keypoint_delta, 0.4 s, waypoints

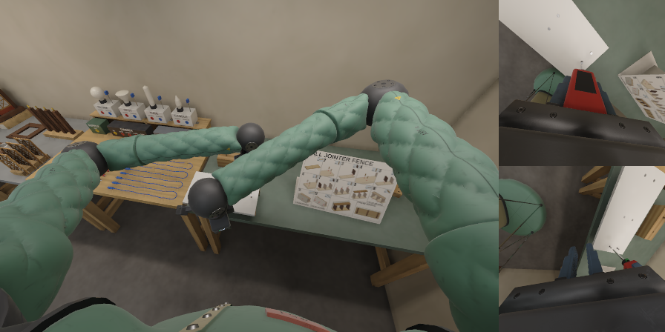R -87 555 282, 1 97 26, -33 -24 91, 18. L 7 573 471, 1 100 9, 93 -4 36, 42. Base. Camera 868, 0 74 67, 100 0 0

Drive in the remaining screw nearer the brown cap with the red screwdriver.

R500500500500500500500500500 L499510500493501496511501503 B500500500
